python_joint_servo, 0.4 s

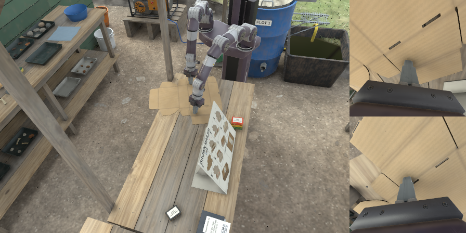R joints -26 44 22 96 -3 15 13, 419 -15 16, 5 1 -100, -28 96 0, 0. L joints 2 66 9 62 -1 32 2, 618 212 17, 19 1 -98, -7 100 0, 0. Torso joints 776. Base. Camera 1423 978 1288, -41 -50 -76, -71 70 -8
right.servo_j([-0.458, 0.772, 0.384, 1.667, -0.052, 0.266, 0.227])
right.gripper.move(0.000)
left.servo_j([0.039, 1.154, 0.152, 1.090, -0.013, 0.555, 0.042])
left.gripper.move(0.000)
torso.move(0.776)
base.move(0.000, 0.000, 0.000)

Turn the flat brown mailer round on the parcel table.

right.servo_j([-0.434, 0.753, 0.406, 1.707, -0.025, 0.231, 0.169])
left.servo_j([0.101, 1.016, 0.259, 1.292, -0.021, 0.422, 0.054])
torso.move(0.775)
